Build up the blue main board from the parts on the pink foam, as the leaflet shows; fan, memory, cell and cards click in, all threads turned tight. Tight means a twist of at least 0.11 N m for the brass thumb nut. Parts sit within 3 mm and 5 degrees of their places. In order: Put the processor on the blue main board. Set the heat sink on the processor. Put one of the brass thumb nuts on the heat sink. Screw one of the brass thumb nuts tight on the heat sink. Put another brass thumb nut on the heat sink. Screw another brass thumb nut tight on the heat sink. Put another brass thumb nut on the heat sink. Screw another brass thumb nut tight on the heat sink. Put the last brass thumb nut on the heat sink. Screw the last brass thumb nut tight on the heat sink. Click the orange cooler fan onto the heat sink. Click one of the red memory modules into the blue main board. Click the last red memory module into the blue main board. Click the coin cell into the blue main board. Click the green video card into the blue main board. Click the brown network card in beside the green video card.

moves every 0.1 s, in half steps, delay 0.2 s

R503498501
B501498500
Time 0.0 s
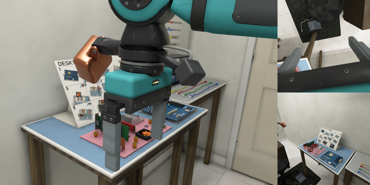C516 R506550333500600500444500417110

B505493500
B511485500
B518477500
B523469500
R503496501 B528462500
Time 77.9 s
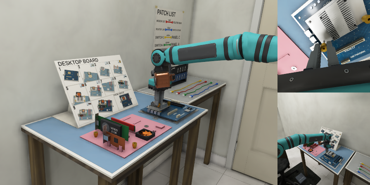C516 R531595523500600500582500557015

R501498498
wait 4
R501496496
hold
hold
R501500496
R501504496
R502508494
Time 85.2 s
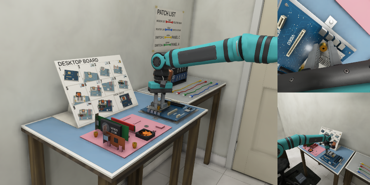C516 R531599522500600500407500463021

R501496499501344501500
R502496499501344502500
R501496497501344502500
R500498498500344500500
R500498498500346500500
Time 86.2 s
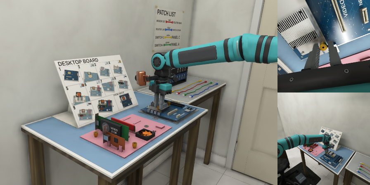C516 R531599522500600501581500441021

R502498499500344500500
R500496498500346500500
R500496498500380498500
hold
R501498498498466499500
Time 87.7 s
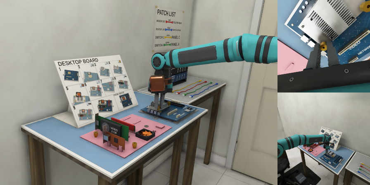C516 R532599522500600500598500518016

R500498498500656502500
R501498497501656502500
R501498497501656502500
R501498499501656501500
R501498498500656500500
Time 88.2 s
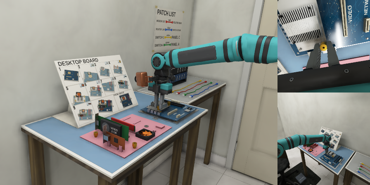C516 R531599522500600500574500433016

R501498498500656500500
R503498497500656498500
R502498496500656498500
R501498496500656500500
R501498497500656500500
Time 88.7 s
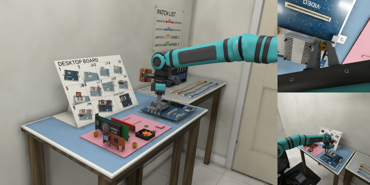C516 R531599522500600500472500404016

R502498496500656500500
R501498496499656499500
R500498496498656499500
R501498496498656499500
R501498496498656500500
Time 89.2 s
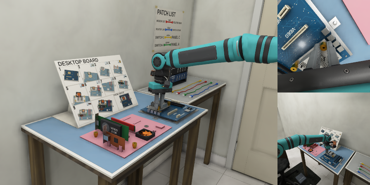C516 R531599522499600501404500473016

R500498496500656500500
R501498496500656500500
R500498496500656500500
R499498496498656501500
R498498496499656502500
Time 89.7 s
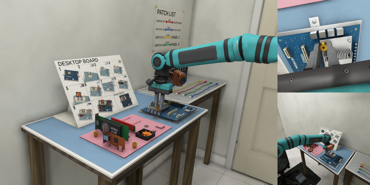C516 R532599522500600501420499560016

R500498496499656502500
R499498496499656502500
R498498496500634502500
R499498496500592502500
hold
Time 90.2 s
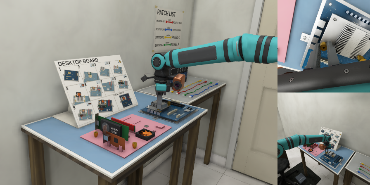C516 R532599522501600501519499598016

hold
hold
R499498498
hold
R499498498498480501510
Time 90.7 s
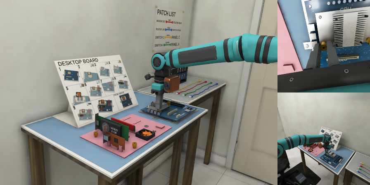C516 R532599522500600501548499588016

R499498498498436501505
R499498498500394500500
R499498498500362500500
R499498498500348500500
R500498498500344500500
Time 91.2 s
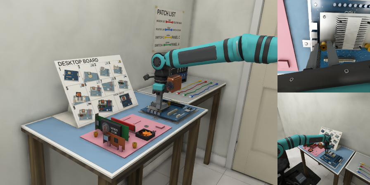C516 R532599522500600500519500598016

R500498498500344500500
R501496498500344500500
R501496498500344500500
R501496498502344501500
R500498497501344502500
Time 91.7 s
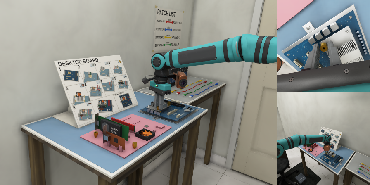C516 R531599522500600500434500575021

R501498497501344502500
R502498498502344500500
R502498498502344500500
R502496498502344500500
R501496498500344500500
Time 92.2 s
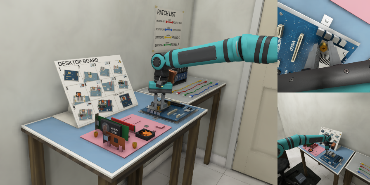C516 R531599522500600500401500483021

R501496498500344500500
R500498500500344500500
R502498499498344501500
R501496497498344501500
R502496498498344500500
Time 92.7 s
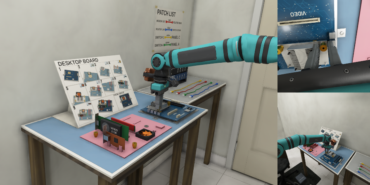C516 R531599522501600500472501404021

R500496498500344500500
R501498498500344500500
R501498498500344500500
R501498498499344502500
R502498499498344501500
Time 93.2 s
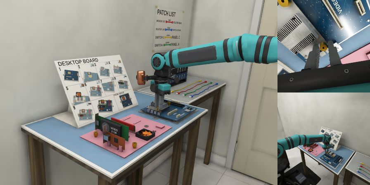C516 R531599522500600501567500426021

R502498499498344501500
R500498500499344498500
R500496498500348498500
R500496498500382498500
R501496498500426500500
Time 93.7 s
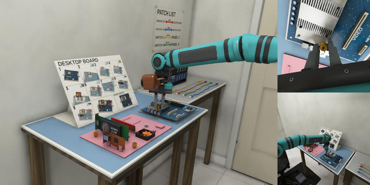C516 R532599522500600500598500518021

R501496498500464500500
R501498498
hold
hold
hold
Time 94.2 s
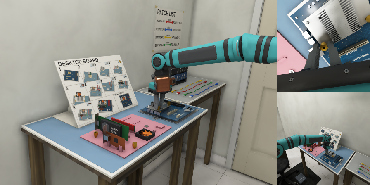C516 R531599522500600500582500558021

R501496498500546500479
R501496498500592500500
R501496498500632500500
R501498498500648500500
R501498498500652500500
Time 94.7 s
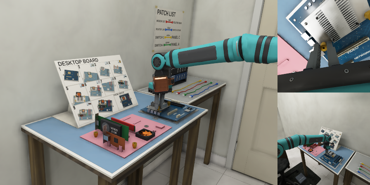C516 R532599522500600500593500536015

R500498498500654500500
R500498498500656500500
R501498497502656499500
R502498499502656499500
R501498499503656500500
